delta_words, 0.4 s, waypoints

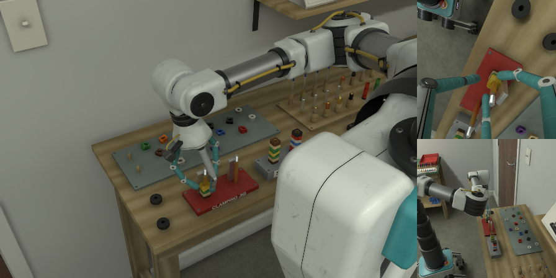R -8 689 706, 20 98 6, -47 5 88, 36, tips 0 -19 200, 24 13 199, -23 13 200. Camera 748, -1 62 79, 100 1 0

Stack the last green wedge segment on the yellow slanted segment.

R left 21 up 59 away 24 tipleft 1 open 1t500496500i497499500m501499500
